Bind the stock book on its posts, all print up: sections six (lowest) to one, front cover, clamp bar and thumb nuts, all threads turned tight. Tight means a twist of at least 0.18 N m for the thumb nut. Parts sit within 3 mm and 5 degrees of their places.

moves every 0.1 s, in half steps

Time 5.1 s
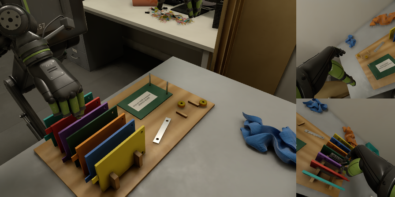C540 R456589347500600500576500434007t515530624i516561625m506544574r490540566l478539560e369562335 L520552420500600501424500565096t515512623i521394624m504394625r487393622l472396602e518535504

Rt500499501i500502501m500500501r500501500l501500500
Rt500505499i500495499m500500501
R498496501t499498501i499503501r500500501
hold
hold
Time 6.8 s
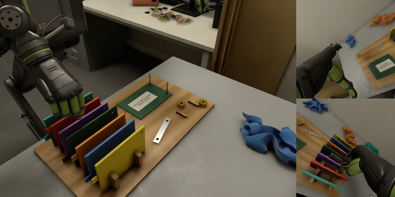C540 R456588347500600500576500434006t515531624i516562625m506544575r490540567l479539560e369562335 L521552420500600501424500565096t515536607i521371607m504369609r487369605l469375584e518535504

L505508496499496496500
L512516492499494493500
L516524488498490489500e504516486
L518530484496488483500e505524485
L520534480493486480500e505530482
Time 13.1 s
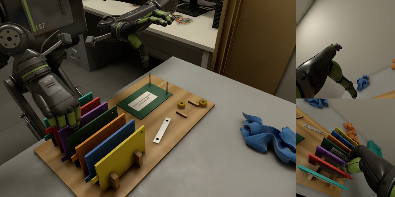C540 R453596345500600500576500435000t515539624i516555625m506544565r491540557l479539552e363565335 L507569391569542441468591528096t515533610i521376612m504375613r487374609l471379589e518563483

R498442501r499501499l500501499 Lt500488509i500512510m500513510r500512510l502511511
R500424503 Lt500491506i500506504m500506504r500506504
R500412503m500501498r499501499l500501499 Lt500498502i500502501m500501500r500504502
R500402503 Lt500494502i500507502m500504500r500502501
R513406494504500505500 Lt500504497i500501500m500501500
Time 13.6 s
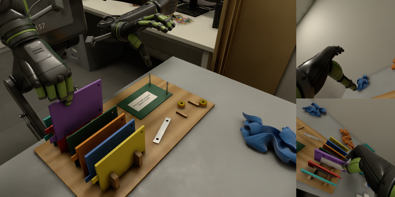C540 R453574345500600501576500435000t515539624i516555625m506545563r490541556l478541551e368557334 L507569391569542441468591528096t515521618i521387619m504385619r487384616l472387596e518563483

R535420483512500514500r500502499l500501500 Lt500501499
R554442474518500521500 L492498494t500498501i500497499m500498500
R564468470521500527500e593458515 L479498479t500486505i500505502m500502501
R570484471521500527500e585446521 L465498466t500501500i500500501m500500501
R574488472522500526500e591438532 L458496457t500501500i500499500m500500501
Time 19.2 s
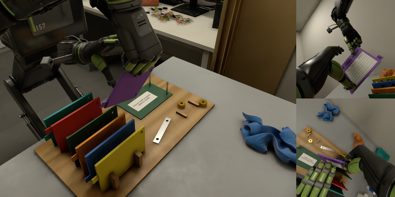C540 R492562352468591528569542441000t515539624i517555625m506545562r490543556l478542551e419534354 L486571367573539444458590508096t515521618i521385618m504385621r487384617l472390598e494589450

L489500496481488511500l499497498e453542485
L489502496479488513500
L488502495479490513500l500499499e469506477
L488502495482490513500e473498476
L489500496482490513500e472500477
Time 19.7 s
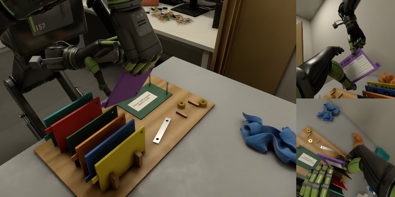C540 R492562352468591528569542441000t515539624i517555625m506545562r490543556l478542551e419534354 L483572365574538445448584487096t515521618i521385619m504385620r487384617l472388596e484594445

L487502498482490513500e475494477
L487502498482490510500e482486476
L490500498487492509500e484488479
L494500500491494508500e485500489
hold
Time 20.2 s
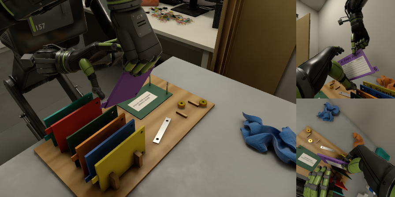C540 R492562352468591528569542441000t515539624i517555625m506545562r490543556l478542551e419534354 L481573364575537446442577473096t515521618i521385619m504385620r487384617l472387596e478593440

hold
hold
L507502499503502495500t500499500i500503501r500504502l500503503
L517506496505504488500t500494502i500505502m500501500
L526510490507504486500t500499500i500503501m499500500
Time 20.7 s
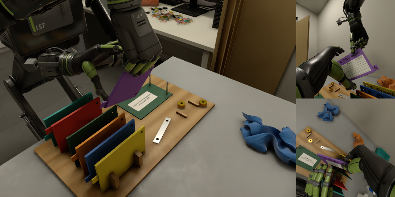C540 R492562352468591528569542441000t515539624i517555625m506545562r490543556l478542551e419534354 L483574363576535445446581476096t515518619i521388620m504385620r488387618l472390598e480593441

L529510488507504486500t500495502i500503501m500501500
L528510486503504492500t500492503i500505502m500503501
L524508487t500489504i500505502
L515504492i500505502m500503501
Lt500506499i500496499m500498500r500503502l500502501
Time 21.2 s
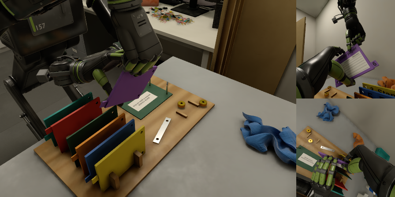C540 R492562352468591528569542441000t516539624i517555625m506545562r490543556l478542551e419534354 L489576359577532445450584479096t515510622i521393622m504388621r488388619l472391599e482593443

Lt500502500i500499500m500499500l500503502
Lt500495501i500502500m500501500
Lt500503499i500499500m500502502r500498499l500498499
R500498503 L501498502499504498500
L503498503497506497500t500508497i500497499
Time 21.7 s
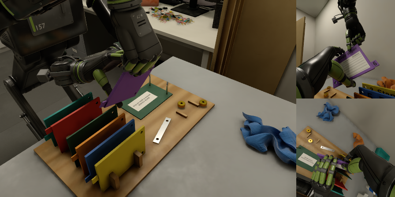C540 R492562352468591528569542441000t515539624i517555625m506545562r490543556l478542551e419534354 L490576359576532443450584479096t515515621i521390622m504388623r487388619l472391599e483593443

Lt500503499
hold
hold
L501494502500498500500
L503492503500496497500
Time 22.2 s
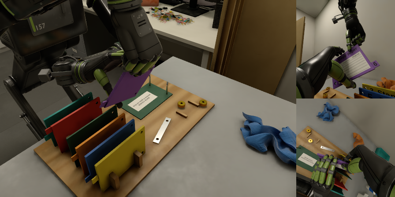C540 R492562352468591528569542441000t515539624i517555625m506545562r490543556l478542551e419534354 L490576359576531443450584479096t515517620i521389621m504389623r487388619l472390599e484593444

hold
hold
hold
Lt501490504i501506502m500507501
Lt501493502
Lt502491503i501507502m500507501
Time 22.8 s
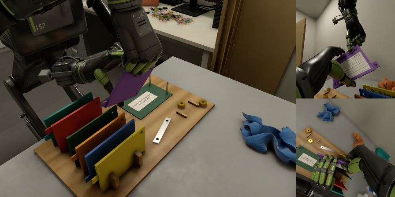C540 R492562352468591528569542441000t515539624i517555625m506545562r490543556l478542551e419534354 L490576359577530444451585479096t515514622i522393622m504394623r487388619l472390599e484593444

Lt502492502i500507502m500507501
Lt503492503i500507502m500507501
Lt503490503m499507501
Lt503485504i500507502m499507501
Li500505501
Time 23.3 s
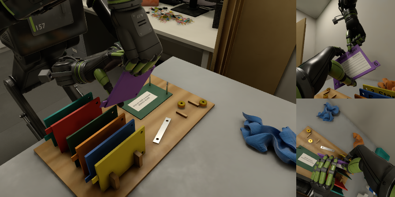C540 R492562352468591528569542441000t515539624i517555625m506545562r490543556l478542551e419534354 L490576359577530444451585479096t518514622i522397624m503398624r487388619l472390599e484593444

Lt501485503m500507500
Lt500485503
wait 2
Rt501509497i501491497
Rt500503499i500497499
Rt500499500i500501500
Rt500497500i500503500
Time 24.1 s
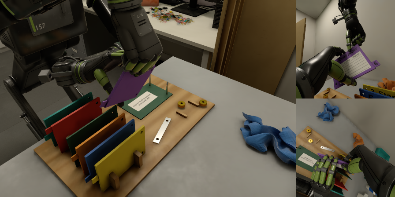C540 R492562352468591528569542441000t515538624i516557626m506545562r490543556l478542551e419534354 L490576359577530444451585479096t518513622i522397623m503397624r487388619l472390599e484593444

Rt500495500i500505500
Rt500493500i499506500m500499505r500498504l501498503
Rt500495500m500499504r500499504l500499503
Ri499502500m500499508r500498507l501498505
Rm500500505r500500504l500499503
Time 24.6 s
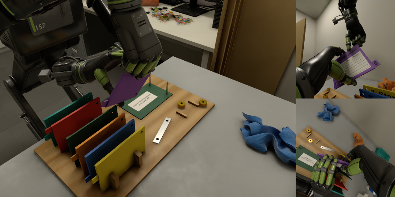C540 R492562352468591528569542441007t515532624i515563626m506544569r490541561l478540555e419534354 L490576359577530444451585479096t518512623i522396623m503397624r487388619l472390599e484593444

R500496503m500500504r500500504l500500502
R502490499m500500502r500500502l500500502e502488506
R501476489m500500502r500500502e502474511
R496466477497500497500m500500502r500500502e498474507 L501498504501500502500
R476490463489500488500m500500502r500500502l500500501e461500468 L502496511507504505500
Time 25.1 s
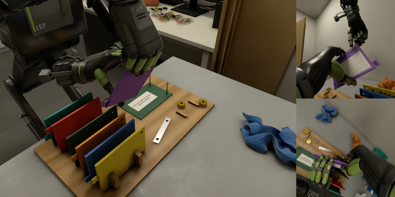C540 R492558348470592526569540440007t515531624i515563625m507544572r490541565l478540558e418530355 L490576360576531444451585480096t518512623i522396623m503397624r487388619l472390599e484593444

R454524450482500479500m500500502r500499501 L504494520512506511500e529486515
R437548443478500474500r500499501l501500501 L506496532520510517500e544478523
R434554446476500473500 L510494542528514520500e549484534
R435560450478500474500 L515494553535518525500e545492543
R443564456479500476500l500499501e398562462 L516494558538518528500e542494545
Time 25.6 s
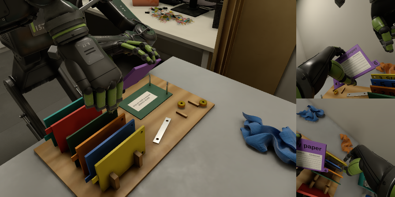C540 R476572332492600506575510435007t515531624i515563625m507544574r490540566l479540559e391541338 L492576370561558446435575507096t518512623i522396623m503397624r487388619l472390599e494590451

R457570469484500482500 L514498559539520530500e534494542
R473576481491500489500 L512506553539520530500e529494536
R488564492496500495500 L508520546539520530500e521498530
R497544500 L503530540539520530500e514502525
R500520503 L499536538540520531500e508504522
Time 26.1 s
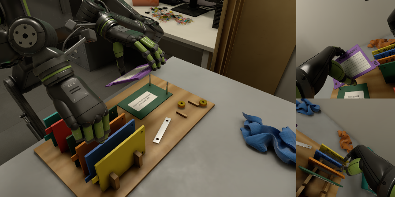C540 R472588328500600500576500435007t515531624i515563625m507544574r490540566l478539560e378552334 L493582383532588465422546544096t518512623i522396623m503397624r487388619l472390599e501589461

R500506503 L496538535540520531500
L496540535539518530500
L496544532538518528500
L497554527531516523500
L499564520524512519500
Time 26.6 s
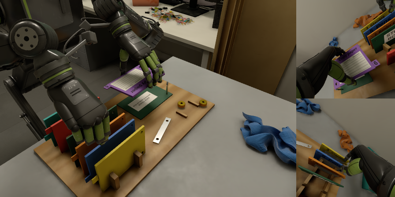C540 R472589328500600500576500435007t515531624i515563625m507544574r490540566l478539560e378552334 L491596392504600494425508565096t518512623i522396623m503397624r487388619l472390599e502592466

L501560513514506509500
L500544506
L498522504
L498506501498500501500
hold
